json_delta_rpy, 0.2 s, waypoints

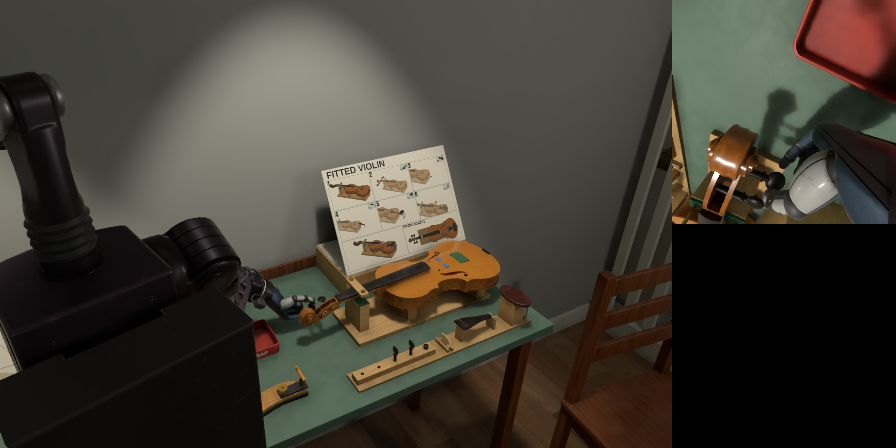R 330 -555 62, -50 -86 -2, 12 -5 -99, 15, tips 14 21 104, 13 60 105, 5 36 62, -8 34 56, -18 33 49. Base. Camera -533 97 903, 66 -57 -49, -66 -75 -1

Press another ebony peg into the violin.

{"arm": {"position": {"x": 0.5, "y": 2.2, "z": 2.8}, "rotation": {"roll": -6.8, "pitch": 1.4, "yaw": 0.4}, "thumb": {"thumb_x": -1.0, "thumb_y": -1.0, "thumb_z": 1.0}, "index": {"index_x": 0.3, "index_y": -0.1, "index_z": 0.0}, "middle": {"middle_x": -0.2, "middle_y": -0.4, "middle_z": 0.0}, "ring": {"ring_x": 0.0, "ring_y": 0.0, "ring_z": 0.1}, "little": {"little_x": 0.1, "little_y": 0.0, "little_z": 0.1}}, "base": {"forward": -0.1, "left": 0.0, "turn_left": 0.0}}
